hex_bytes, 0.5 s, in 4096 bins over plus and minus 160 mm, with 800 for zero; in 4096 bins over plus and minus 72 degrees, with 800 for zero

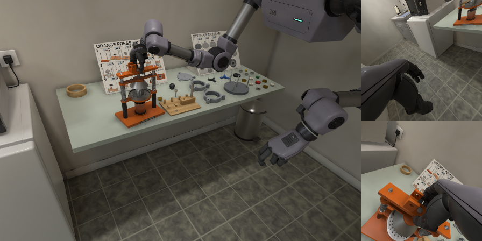R -177 437 1009, -2 100 -2, -64 0 76, 30, tips 15 23 124, 22 67 125, 5 67 125, -12 42 56, -28 40 51. L 344 531 547, 8 98 19, 96 -12 25, 59, tips 15 -9 124, 24 -84 125, 5 -84 126, -11 -40 66, -27 -37 60. Base. Camera 1479, 3 58 81, 100 -6 0

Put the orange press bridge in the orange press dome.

7FC7FB88A8027FE7F9D747F37CF8167FF81780680082180D80080080080080080080080080080080080061B800800800800800800800800800800800800800800800800800800
